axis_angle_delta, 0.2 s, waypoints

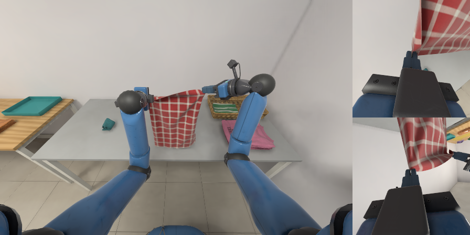R 618 -141 1324, 65 63 -42, -69 72 1, 2. L 618 140 1284, 88 -1 -47, -47 0 -88, 3. Base. Head 0 42. Camera 111 0 1601, 74 0 -67, 0 -100 0

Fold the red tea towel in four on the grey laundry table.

right position: 0.2 -0.1 -0.1; rotation: -0.90 -0.19 0.39 0.4; gripper: 0.3
left position: 0.3 0.1 -0.1; rotation: 0.45 0.58 0.68 0.2; gripper: 0.0
base: -3.1 0.1 -0.1
